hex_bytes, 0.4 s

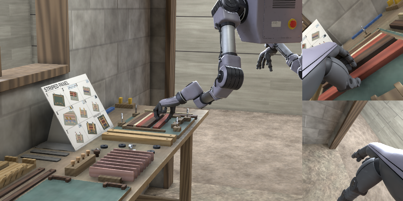R 682 360 2734, 0 100 0, -39 0 92, 96, tips 15 -12 123, 26 105 124, 5 106 125, -16 106 122, -40 102 103. L 62 551 2236, -27 96 8, 91 28 -29, 29, tips 15 -26 124, 23 -70 125, 5 -70 125, -12 -43 56, -28 -40 51. Base. Camera 597, 0 20 98, 100 -1 0

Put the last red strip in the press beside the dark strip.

8008008008008008000008008008008008008008008008008008008008008008008016E7857800800800A478028117FF7FF81380080080080080381985E808818845800800800
